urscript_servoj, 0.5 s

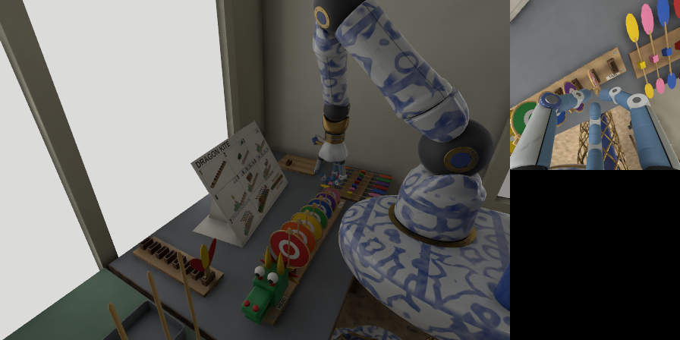R joints -11 39 -53 131 55 33 65, 338 -209 133, -1 -7 -100, -85 -52 5, 15, tips 0 -16 145, 14 8 145, -13 8 145. Torso joints 574. Base. Camera 114 580 592, 50 -73 -46, -84 -54 -4
servoj([-0.1960, 0.6875, -0.9202, 2.2920, 0.9672, 0.5737, 1.1316])
rq_move(228)
set_thumb([0.000, -0.016, 0.145])
set_index([0.014, 0.008, 0.145])
set_middle([-0.013, 0.008, 0.145])
set_torso([0.574])
set_base([0.000, 0.000, 0.0000])

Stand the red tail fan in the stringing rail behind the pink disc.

servoj([-0.4792, 0.6159, -1.0382, 2.2942, 0.8221, 0.6557, 1.3425])
rq_move(218)
set_thumb([0.000, -0.019, 0.146])
set_index([0.016, 0.009, 0.147])
set_middle([-0.016, 0.010, 0.147])
